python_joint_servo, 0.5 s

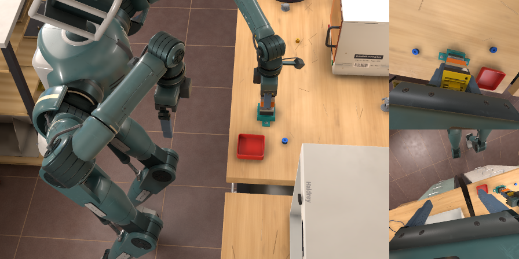R joints 148 49 -105 108 -44 106 -119, 320 -207 372, 0 0 -100, 0 100 0, 110. L joints 107 25 -118 86 -72 72 60, 512 126 78, 0 0 -100, 11 -99 0, 42. Torso joints 374. Base. Camera 586 -1044 1448, -15 59 -79, 98 20 -4
right.servo_j([2.591, 0.848, -1.839, 1.888, -0.776, 1.850, -2.076])
right.gripper.move(0.110)
left.servo_j([1.871, 0.445, -2.058, 1.500, -1.259, 1.248, 1.049])
left.gripper.move(0.042)
torso.move(0.374)
base.move(0.000, 0.000, 0.000)

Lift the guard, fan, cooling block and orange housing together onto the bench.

right.servo_j([2.591, 0.847, -1.839, 1.888, -0.777, 1.850, -2.076])
left.servo_j([1.989, 0.455, -2.022, 1.469, -1.161, 1.367, 1.025])
left.gripper.move(0.032)
